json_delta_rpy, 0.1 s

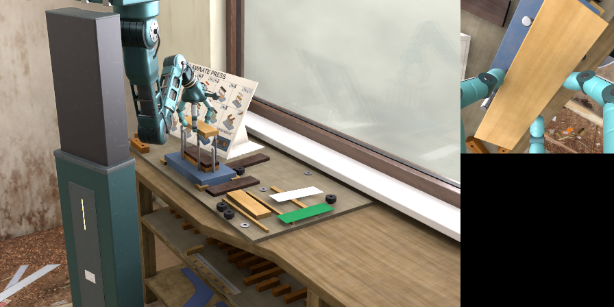R 409 80 203, 0 0 -100, -95 33 0, 68, tips 0 -48 152, 35 20 152, -34 20 152. Base. Camera -1153 -1324 926, 73 58 -37, 62 -78 0

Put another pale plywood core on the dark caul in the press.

{"arm": {"position": {"x": 0.2, "y": -0.2, "z": -7.9}, "grip": 0.36}}
